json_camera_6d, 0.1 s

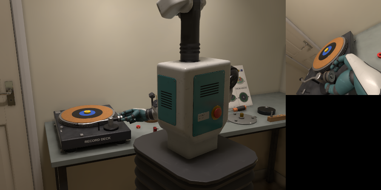R -110 124 1628, -90 35 -26, -34 -18 92, 42, tips 17 18 124, 24 75 125, 6 75 125, -10 40 66, -22 39 60. Base. Camera 716, -1 -96 -29
{"arm": {"position": [-0.110, 0.124, 1.628], "rotation": [-0.278, -0.917, -0.285, -0.339, -0.184, 0.923], "gripper": 0.042, "thumb": [0.017, 0.018, 0.124], "index": [0.024, 0.075, 0.125], "middle": [0.006, 0.075, 0.125], "ring": [-0.010, 0.040, 0.066], "little": [-0.022, 0.039, 0.060]}, "base": [0.000, 0.000, 0.000]}

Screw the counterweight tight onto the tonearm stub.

{"arm": {"position": [-0.111, 0.122, 1.626], "rotation": [-0.266, -0.906, -0.330, -0.340, -0.232, 0.911], "gripper": 0.042, "thumb": [0.015, 0.018, 0.124], "index": [0.024, 0.075, 0.125], "middle": [0.006, 0.075, 0.125], "ring": [-0.010, 0.040, 0.066], "little": [-0.021, 0.039, 0.060]}, "base": [0.000, 0.000, 0.000]}
